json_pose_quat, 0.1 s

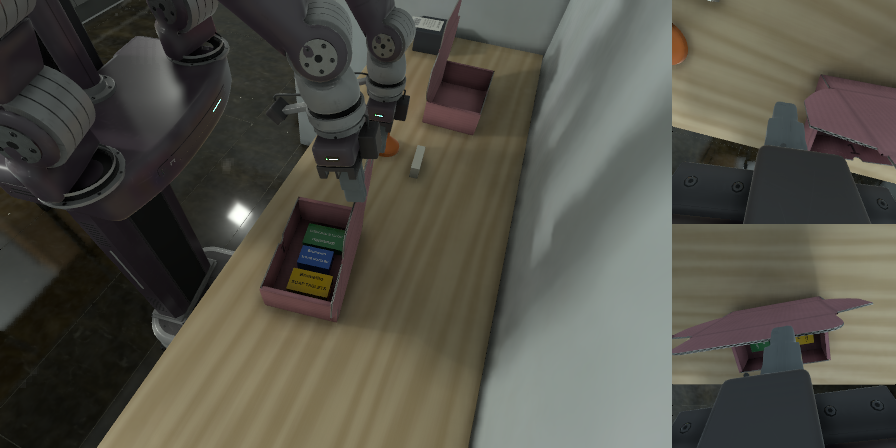R 474 -115 301, 21 1 -98, 1 -100 0, 0. L 473 116 195, 1 0 -100, 1 -100 0, 0. Base. Camera 540 -480 714, -15 58 -80, 97 26 0
{"right": {"position": [0.474, -0.115, 0.301], "rotation": [0.003, -0.994, -0.006, -0.105], "gripper": 0.000}, "left": {"position": [0.473, 0.116, 0.195], "rotation": [0.002, 1.000, 0.005, 0.005], "gripper": 0.000}, "base": [0.000, 0.000, 0.000]}

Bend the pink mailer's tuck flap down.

{"right": {"position": [0.476, -0.117, 0.295]}, "left": {"position": [0.474, 0.115, 0.195]}}
